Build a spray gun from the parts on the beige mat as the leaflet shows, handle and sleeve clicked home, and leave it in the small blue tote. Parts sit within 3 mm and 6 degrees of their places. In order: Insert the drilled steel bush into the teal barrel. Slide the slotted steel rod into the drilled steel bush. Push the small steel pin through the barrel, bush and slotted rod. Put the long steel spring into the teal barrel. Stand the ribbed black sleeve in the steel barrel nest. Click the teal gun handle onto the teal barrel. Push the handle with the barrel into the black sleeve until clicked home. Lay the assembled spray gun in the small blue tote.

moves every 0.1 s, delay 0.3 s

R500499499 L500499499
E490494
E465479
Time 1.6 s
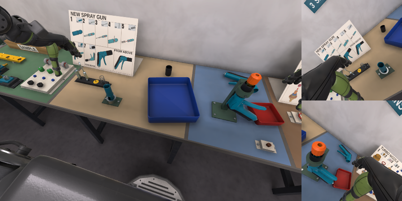C552 R615582325500600499528501596096t515488623i521606624m504606625r487607622l472604602e632560234 L423576356500600500472500404096t515512623i521394624m504394625r487393622l472396602e376568282 E517552

E434461
E410447
E406444
E423454
hold
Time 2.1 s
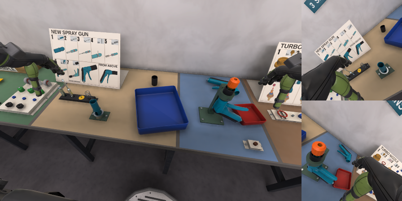C547 R606583335500600499516501599096t515488623i521606624m504606625r487607622l472604602e633561247 L411577343500600500484500401096t515512623i521394624m504394625r487393622l472396602e373569264 E504545

hold
hold
hold
hold
hold
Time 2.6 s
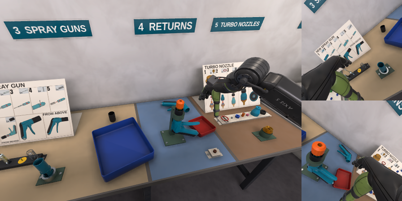C536 R562589360501600499480501598096t515488623i521606624m504606625r487607622l472604602e618567288 L377584299500600499519500402096t515512623i521394624m504394625r487393622l472396602e369575212 E489536

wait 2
Li501500500r500505501
Lm501500500r500528499l501515506
Li502500500m502500500r501560478l505546502
Lr502558452l507563477
Lr504533448l506546454
Lr502507467l503517460
Ll501500478
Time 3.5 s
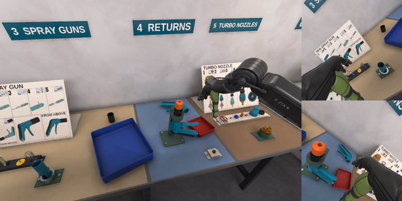C536 R557589360501600499480501598096t515488623i521606624m504606625r487607622l472604602e613568287 L372584298500600499520500402096t515512623i523395624m505394625r486442611l474429608e364575211 E489535

Lr500500498
Lr500500499
Ri501500500r500495501 Ll500500499
Rm501500500r500472499l501485506
Ri502500500m502500500r501440477l505454502
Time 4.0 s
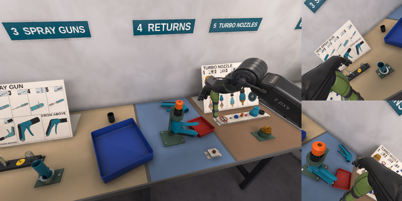C536 R557589360501600499480501598096t515488623i521606624m504606625r487607622l472604602e613568287 L372584298500600499520500402096t515512623i523394624m506394625r490460567l479461561e364575211 E489535

Rm502500500r502442452l507437477
Rr505467448l506454454
Rr502493468l504483460
Rr500500489l500499479
Rr500500497l501500496
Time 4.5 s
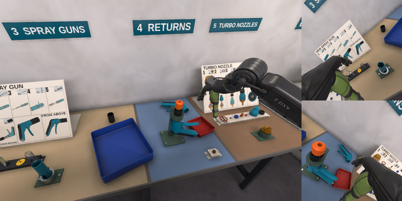C536 R557589360501600499480501598096t515488623i523605624m506606625r490542587l477545593e613568287 L372584298500600499520500402096t515512623i523394624m506394625r490460566l478461560e364575211 E489535

Rl501500496 B498501500
Rl501500498 B490505500
B477512501
Rl500500499 B465519501
B455524501
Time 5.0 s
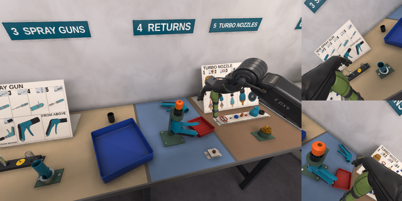C536 R557590360501600499480501598096t515488623i523606624m506606625r490540566l479539561e613568285 L372584298500600499520499402096t515512623i523394624m506394625r490460566l478461560e364575209 E489535

B449527501
B447528502
B450527501
B456523501
B466518501
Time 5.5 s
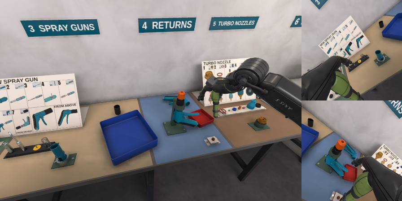C535 R561587359501600499480501598096t515488623i523606624m506606625r490540566l479539559e617566284 L377582296500600500520500402096t515512623i523394624m506394625r490460566l478461560e369574207 E489535

B479511501
B491506500
B500506500
B505515501
B507527501
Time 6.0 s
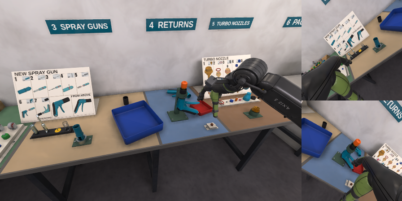C535 R560583361501600500481500598096t515488623i523606624m506606625r490540566l479539559e617562289 L375578299500600500519500402096t515512623i523394624m506394625r490460566l478461560e367569213 E489536

B508539501
B509548501
B510555502
B512559502
B513561502
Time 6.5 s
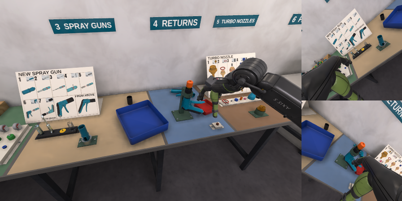C536 R552588360500600499480501598096t515488623i523606624m506606625r490540566l479539559e604566287 L367582298499600500520500402096t515512623i523394624m506394625r490460566l478461560e356574211 E489535

B513560502
B512557502
B511554502
B510548502
B508538502
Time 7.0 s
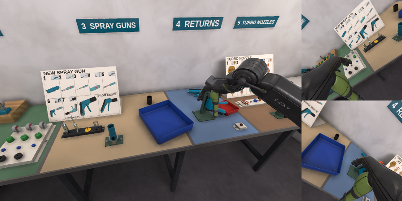C535 R554586362501600499480501598096t515488623i523606624m506606625r490540566l479539559e608564289 L369581300500600499520499402096t515512623i523394624m506394625r490460566l478461560e359572212 E489535

B506528501
B503517500
B501507500
hold
hold
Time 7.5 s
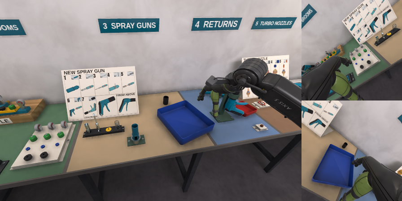C535 R561588357501600499480501598096t515488623i523606624m506606625r490540566l479539559e619566284 L377583295500600499520499402096t515512623i523394624m506394625r490460566l478461560e369573207 E489535

hold
hold
hold
hold
hold
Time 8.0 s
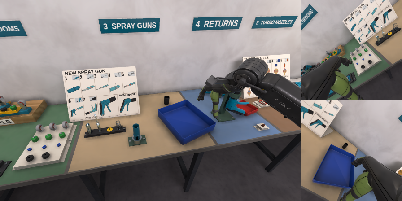C535 R557585361501600499480501598096t515488623i523606624m506606625r490540566l479539559e613563289 L372579300500600500519500402096t515512623i523394624m506394625r490460566l478461560e364571213 E489535

hold
R501502499 L501502499
R500509499e500509500 L500509499e500510500
R500517499e500519500 L500517499e500518500
R500523499e500523500 L501523499e500523500
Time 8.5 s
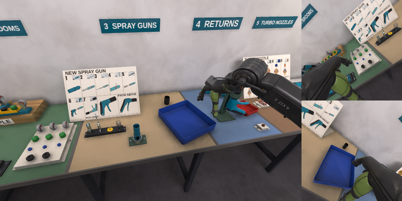C535 R557585361501600499480501598096t515488623i523606624m506606625r490540566l479539559e614563288 L372579300500600500519500402096t515512623i523394624m506394625r490460566l478461560e364571213 E489535

R501525500e501523499 L501524500e501525500
R501522500e500521499 L500522500e501523500
R500517500e500518500 L500517499e500518500
R500512499e499517502 L500512499e498513500
Re499511502
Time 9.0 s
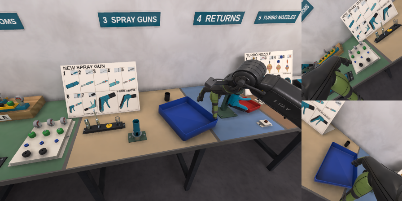C535 R561591362501600499480501598096t515488623i523606624m506606625r490540566l479539559e618569289 L377586300500600500520500402096t515512623i523394624m506394625r490460566l478461560e370578213 E489536

hold
hold
hold
hold
hold
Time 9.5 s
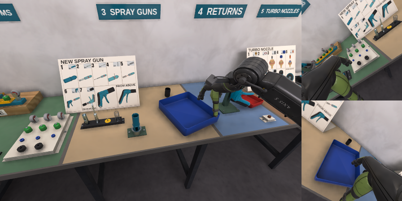C536 R563588362501600499480501598096t515488623i523606624m506606625r490540566l479539559e620566290 L378582299500600500520500402096t515512623i523394624m506394625r490460566l478461560e371574212 E489536

R498500499500500501500
R494498499500500504500
R487496499499500508500
R479493497499501513500e499500501
R472490496498502517500e499498502
R466485494496502522500e499497502
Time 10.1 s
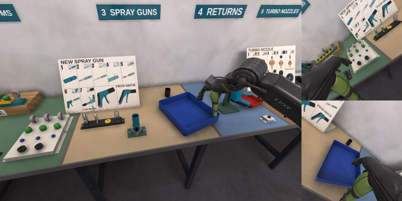C536 R561588362497600499480500598096t515488623i523606624m506606625r490540566l479539559e620567291 L378583299500600500520500402096t515512623i523394624m506394625r490460566l478461560e371574212 E489535

R461481491494502526500e499498502
R456474488492503530500e499498502
R454469486489503534500e498498503
R453461484486503537500e498498503
R455453481481504540500e498498503
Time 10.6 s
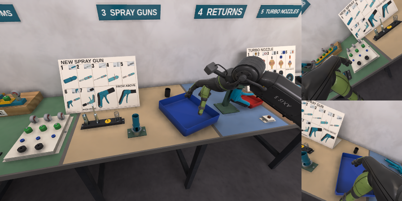C536 R541581358459591492483501599096t515488623i523606624m506606625r490540566l479539559e619566292 L378583299500600500520500402096t515512623i523394624m506394625r490460566l478461560e371574212 E489535

R458446479476503542500e496497505
R464439480471503544500e496497505
R472434482467502545500e497496504
R480431485462500546500e496495505
R489431490457498545500e495496506
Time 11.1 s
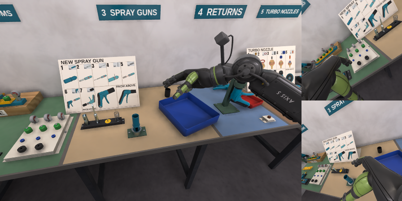C536 R515555348410536474482524595096t515488623i523606624m506606625r490540566l479539559e617565294 L378583299500600500520500402096t515512623i523394624m506394625r490460566l478461560e371574212 E489536

R498432496452496545500e495495506
R507438504449494544500e496494505
R513447512447492543500e496494505
R517457518446490542500
R518469523444488542500
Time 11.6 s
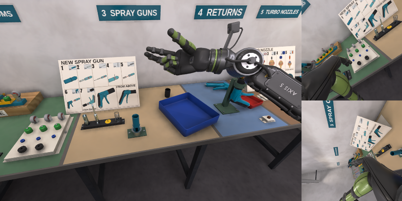C536 R508515343421440486444560557096t515488623i523606624m506606625r490540566l479539559e615562297 L378584299500600500520500402096t515512623i523394624m506394625r490460566l478461560e371575212 E489535

R517482526443487541500
R515495527444488539500
R512506526444488537500e497492504
R508516523446489536500e497492503 Le500500501
R505523519448490535500e496493504 Le500500501
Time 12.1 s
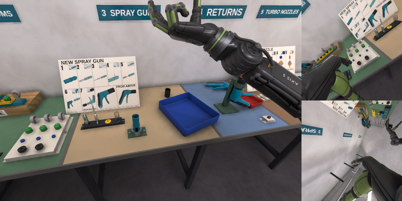C536 R518497358476423559403522491096t515488623i523606624m506606625r490540566l479539559e613559300 L378584299500600500520500402096t515512623i523394624m506394625r490460566l478461560e371575212 E489535

R501529514450492533500e496494503
R498533508452494530500e496492503
R496535502455497527500e497494503
R495533497458499524500e496495504
R495533493461500521500e498495502
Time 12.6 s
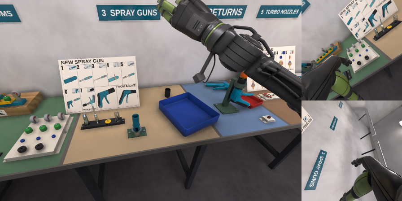C536 R521511370489499599416447490096t515488623i523606624m506606625r490540566l479539559e611555301 L378584299500600499520500402096t515512623i523394624m506394625r490460566l478461560e371575212 E489535

R496531490464502518500e497493502
R496528488468503515500e496495503
R496523487473503512500e498496502
R498520488477503510500e498496501
R499516489481503507500e498496501
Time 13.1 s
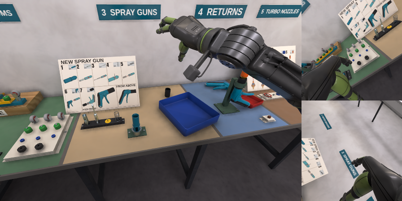C536 R518531367477560576443428540096t515488623i523606624m506606625r490540566l479539559e609552303 L378583299500600499520499402096t515512623i523394624m506394625r490460566l478461560e371574212 E489536

R499512490486503505500
R500508492490503504500
R500505495494502502500
R501502498497500501500
hold
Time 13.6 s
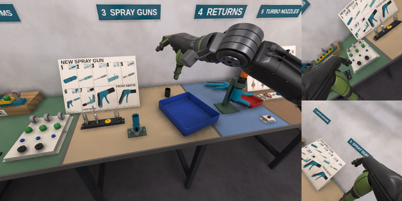C536 R516541360470580552456440567096t515488623i523606624m506606625r490540566l479539559e609551303 L378583299500600499520500402096t515512623i523394624m506394625r490460566l478461560e371575212 E489536

R502499500500500500500
hold
hold
L501499500
L502499502501500500500
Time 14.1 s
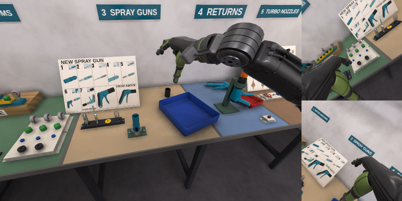C536 R516542359470582549457443570096t515488623i523606624m506606625r490540566l479539559e609551303 L378583299500600500520500402096t515512623i523394624m506394625r490460566l478461560e371574212 E489535

L503498504502500499500
L505497506502500499500e500503504
L506497509503500499500e500504506
L508497512504500498500e500506507
L510496514505500498500e500506509
L512494516506501498500e501507513
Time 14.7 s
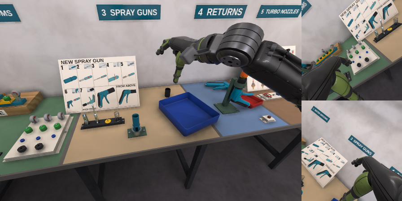C536 R516542359470582549457443570096t515488623i523606624m506606625r490540566l479539559e609551303 L380583302501600503520502402096t515512623i523394624m506394625r490460566l478461560e371575214 E489535

L515492519507502498500e501506514
L518490521508502498500e501505516
L520488522508502498500
L523486524508502498500
L525483525509503498500e501500522
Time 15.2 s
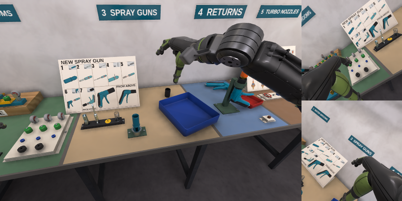C536 R516543359470582549457443570096t515488623i523606624m506606625r490540566l479539559e609551303 L387580312505599514519513403096t515512623i523394624m506394625r490460566l478461560e372578221 E489535

L528481525509504498500e501497523
L529479524509505499500e501494523
L531477522510505500500e502493523
L532475521510505501500e502489523
L534474519509505501500e502486523
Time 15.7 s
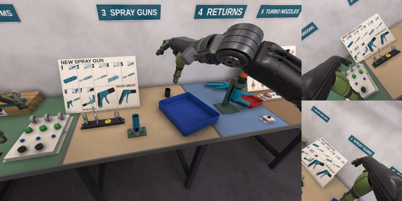C536 R516543359470582549457443570096t515488623i523606624m506606625r490540566l479539559e609551303 L400572326510595528513527405096t515512623i523394624m506394625r490460566l478461560e372577234 E489536

L533474517509505501500e502484521
L533475514509506502500e502482518
L531475512508506503500e503481518
L529476509508505503500e503481515
R500499499 L528478507507504503500e504481515
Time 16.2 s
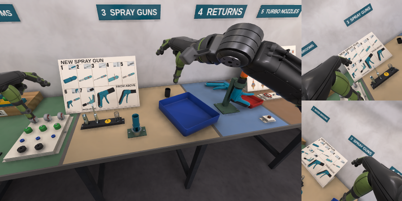C536 R516543359470582549457443570096t515488623i523606624m506606625r490540566l479539559e608551303 L417559337512590543503542410096t515512623i523394624m506394625r490460566l478461560e373569246 E489536

L525480506506504503500e503482512
L523482504506504503500e504482511
Re500500500 L519485503505503503500e503483507
L516487501504502503500e502485505
L512488501504502503500e502488504
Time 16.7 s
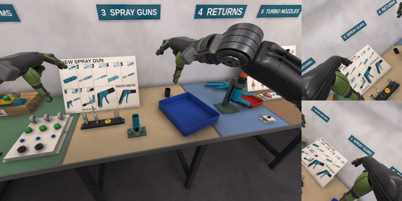C536 R516543359470582549457443570096t515488623i523606624m506606625r490540566l479539559e608551303 L431548342510585552493553415096t515512623i523394624m506394625r490460566l478461560e375559253 E489535

L509491500e502490503
L507494500502501501500e502494503
Le500497500
hold
hold
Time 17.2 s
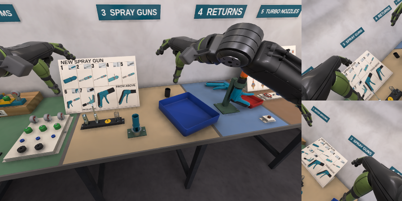C536 R516543359470582549457443570096t515488623i523606624m506606625r490540566l479539559e608551303 L437543343509582556488557419096t515512623i523394624m506394625r490460566l478461560e376552255 E489535

hold
hold
hold
L501498498
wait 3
R499501499498499502500t500508501i500489501m500492500 L498504502498500501500t500492501i500511501m500508500
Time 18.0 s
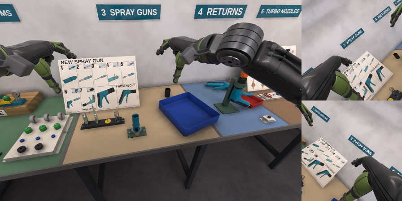C536 R516543359470582549457443570096t515488623i523606624m506606625r490540566l479539559e608551303 L438542343509582557488557419096t515512623i523394624m506394625r490460566l478461560e376552255 E489535

R497504500496499506500t500512501i500485501m500488500 L495510506494500501500t500488501i500515501m500512500
R495508501493498511500t500513501i501487500m500488500 L492520512489500502500t500487501i501513500m500512500
R493512501490496515500t500512500i501489500m500488500 L489529517485500502500t500488500i501511500m500512500
R492515502488495518500t500513500i500488500m500488500 L487535521483500503500t500487500i500512500m500512500
R491516502488495519500t500512500i500488500m500488500 L486537523482500503500t500488500i500512500m500512500
R490516502487495519500t500512500i500488500m500488500 L485539523481500503500t500488500i500512500m500512500
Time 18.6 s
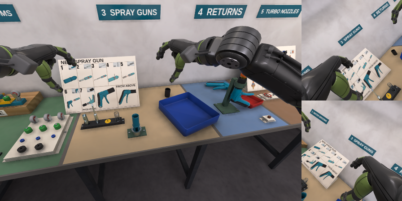C536 R514545359459582541462444573076t515501624i524590625m506594625r490540566l479539559e610555303 L435549346507588547487547413076t515499624i524410625m506406625r490460566l478461560e378553259 E489535

R490516502487494519500t500511500i500495500m500488500 L485539522481499503500t500489500i500505500m500511500
R490517502487495520500t500508500i500495500m500495500 L487538521484499503500t500497500i500504500m500505500
R490518501487495520500t500502500i500497500m500495500e502516496 L489538520487500502500t500498500i500502500m500504500
R489518501487495520500t500499500i500499500m500499500 L491539518490500502500t500497499i500503499m500503499
R488519501487495519500t501513497i499493499m500492498r500501499l500501499 L492539516493500502500t502476494i499512497m500512496r500500498l501500498e510509512
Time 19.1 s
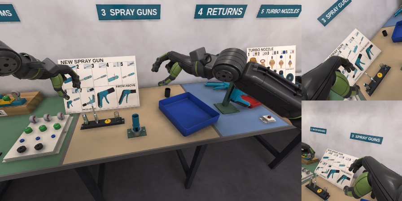C536 R507554360430569517472452583041t515519624i524574625m506575625r490540566l479539559e611565300 L426571357502599514486514402041t515481624i524426625m506425625r490460566l478461560e385555269 E489535

R488519501487494519500t500502500i500499500m500499500r500501500l500501500 L495537514497500501500t501491499i499505500m500504499r500500499l500500499e507510508
R488519500487494519500t501514497i499492499m500493498r500500499l500500499 L496533511t502478494i499510498m500510497r500500498l500500498
R488519500487495520500t499495501i500503500m500502501r500500501l500500501 L498524508t499512503i501493502m500494503r500500501l500500501
R487518500487495520500 L499514504
R488517501488495518500 L500505501m500492502
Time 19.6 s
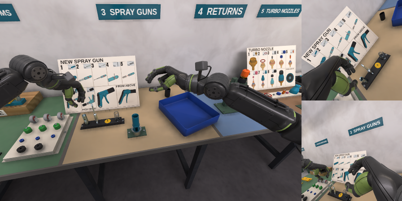C536 R501563360409541494479465591028t515526624i523569625m506569625r490541566l478539559e610574299 L422592366500600499486499401018t516467622i523434624m506433623r490460565l479461559e389560275 E489535

R489516500489495517500m500502500 Li500497500
R491512499491496513500
R494507499494498508500 L500499499
R498502499
hold
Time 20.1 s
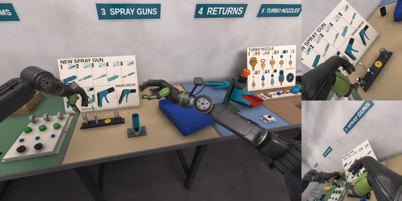C536 R494571360402505481480480596034t515523624i523571625m506571625r490540566l478539560e600595298 L422597368500600500486500401035t515478624i524428625m506428625r490460566l479461560e390562275 E489535

hold
hold
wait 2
R500497498
hold
hold
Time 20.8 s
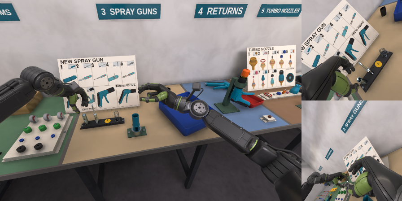C536 R493572360402501480480483596034t514522624i523571625m506572625r490540567l478539560e599597297 L422597368500600500486500401035t515478624i524428625m506428625r490460566l479461560e390562275 E489535

hold
L500502499t500493499i500502500m500502500
L500506499t502476494i499511498m500510497r500500498l500500498
L500513499t500491498i500504499m500503499r499500500l500500499
L499517499t502478492i499512497m500511496r500500498l500500498
L499520498t499513503i501496501m500497502r500500501l500500501
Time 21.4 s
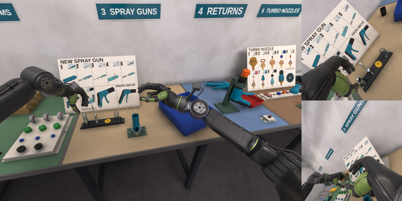C536 R493572360402501480480483596034t514522624i523571625m506572625r490540567l478539560e599596298 L422598368500600500486500401030t515475624i524429625m506429625r490460566l479461560e390563275 E489535

L500518499
L501514499r500500502
L501509499i500498501
hold
hold
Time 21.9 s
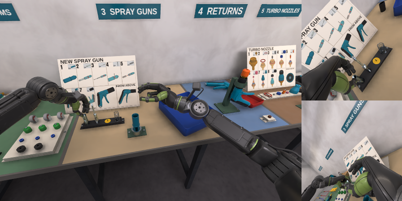C536 R493572360402501480480483596034t514522624i523571625m506572625r490540567l478539560e600596297 L422608368500600500486500401024t515472624i524432625m506432625r490460565l478461559e390567274 E489535

L500499499
hold
Lt500497500i500505500m500503500
Lt500495500i500506500m500505500
Li500506500
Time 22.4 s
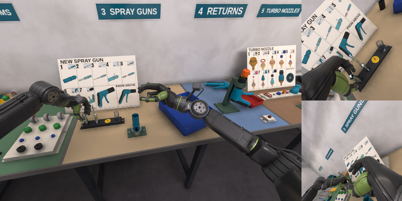C536 R493572360402501480480483596034t514522624i523571625m506572625r490540567l478539560e600596298 L422610368500600500486500401029t515475624i524431626m506431625r490460566l478461559e390568274 E489535

Lt500496500i500506500m500505500
Lt500496500i500506500m500505500
Li500506499m500505500
Lt500501500i500502499m500505500
Lt500495499i499504499m500502499
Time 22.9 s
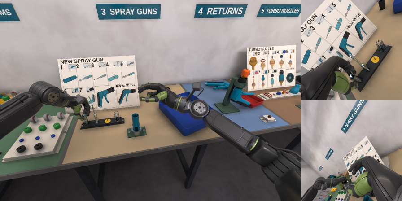C536 R493572360402501480480483596034t514522624i523571625m506572625r490540567l478539560e600596298 L422610368500600500486500401015t515470624i524440626m506438625r490460566l478461559e390568274 E489535

Lt501486496i498506498m500504497r500500497l501500498
Lt502481494i498508498m500506497
Li499508497r500500497l501499497
Lt502483495i499509497m500508497r500500497
Lm500509496r500500497l501500498
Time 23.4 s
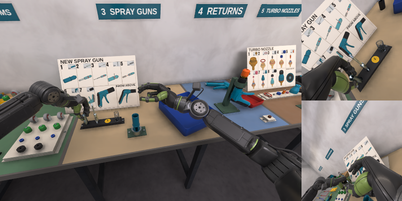C536 R493572360402501480480483596034t514522624i523571625m506572625r490540567l478539560e599596297 L422610368500600500486500401012t515468624i523442626m506440625r490460564l479461558e390568274 E489535

Li498509497r500500497l500500498
Lt502482494r500500497l500500498
Lm499510496l500500498
L500497499t502481493r500499497l500499498
L500494499i497509496m499510495l500499498
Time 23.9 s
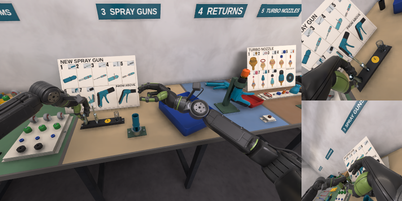C536 R493572360402501480480483596034t514522624i523571625m506572625r490540567l478539560e600596297 L422610368500600500486500401011t515468624i524443626m507440625r490460560l479460554e390568274 E489535

L500490499
L500485499
L501476498499499499500r499499499l500499499
L502468497499498498500
L505468494497495494500e501483503
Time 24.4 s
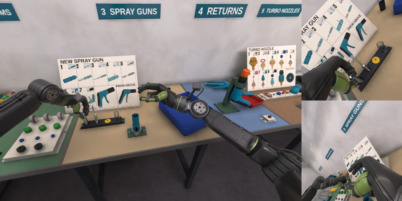C536 R493572360402501480480483596034t514522624i523571625m506572625r490540567l478539560e600596297 L422606368500600500486500401011t515468624i523443625m507440625r490459557l478459552e389567274 E489535

L509472490493492488500r500498499
L511477486491489484500
L512482484490487482500
L512483484490486481500
L513483485489486480500
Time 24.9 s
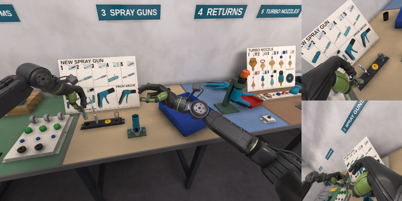C536 R493573360402501480480483596034t514522624i523571625m506572625r490540567l478539560e599597297 L426593364516598492497493400011t515468624i523443625m507440625r490457556l478458551e390561275 E489535

L514485486489486480500
L515486487489486481500
L516488489490486481500
L518489491490486480500
L518491493489486480500
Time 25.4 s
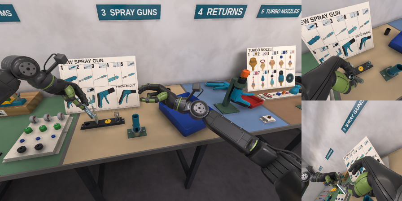C536 R493573360402501480480483596034t514522624i523571625m506572625r490540567l478539560e599597297 L434584356553583484517471406011t515468624i523443625m507440625r490457556l478458551e388561273 E489535

L519492494489486481500
L520493495490486481500
L522494496490486481500e498509496
L522495498490486480500e499508498
L523497499490486480500e500509499
